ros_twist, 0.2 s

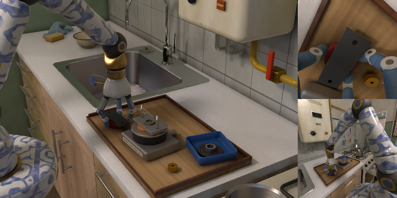R 433 169 36, 0 0 -100, 93 36 0, 44, tips 0 -43 146, 20 12 147, -20 13 147. Base. Camera 308 -961 660, 17 88 -44, 98 -20 -2

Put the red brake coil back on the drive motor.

twist: {linear: {x: 0.000, y: 0.000, z: 0.000}, angular: {x: 0.00, y: 0.00, z: 0.00}}
gripper: {position: 0.029}
thumb: {thumb_x: 0.000, thumb_y: 0.008, thumb_z: -0.001}
index: {index_x: -0.011, index_y: -0.007, index_z: -0.006}
middle: {middle_x: 0.006, middle_y: -0.011, middle_z: -0.009}
cmd_vel: {linear: {x: 0.000, y: 0.000}, angular: {z: 0.00}}
